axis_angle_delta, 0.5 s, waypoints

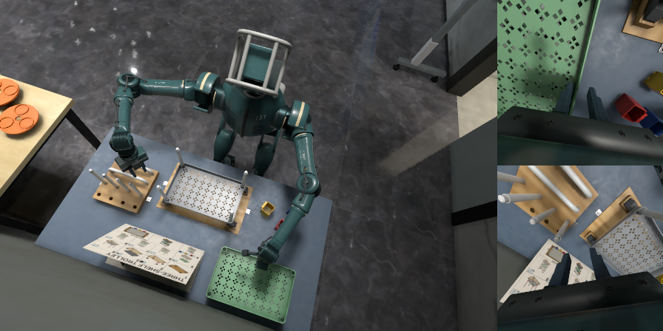R 467 -367 902, 14 8 -99, -82 56 -7, 36. L 624 256 753, 0 -1 -100, -100 1 0, 28. Base. Camera 763 111 1949, -42 -3 -91, -30 95 10

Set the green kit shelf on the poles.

right position: 0.0 0.0 0.0
left position: 0.2 0.0 -5.5; rotation: 0.00 0.18 0.98 0.5; gripper: 4.1
